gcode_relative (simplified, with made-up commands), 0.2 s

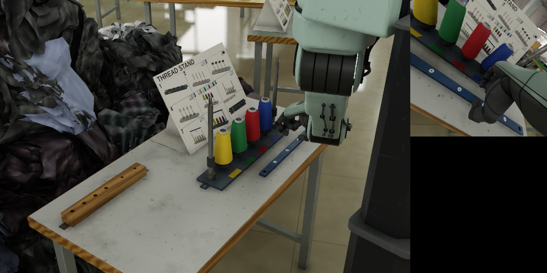R 475 -529 797, 1 0 -100, 99 14 1, 21, tips 22 28 129, 23 84 130, 8 52 90, -13 49 80. Camera -336 761 1695, 60 -62 -51, -72 -69 -1

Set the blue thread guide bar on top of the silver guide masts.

G91 G1 X-0.6 Y0.1 Z-14.4
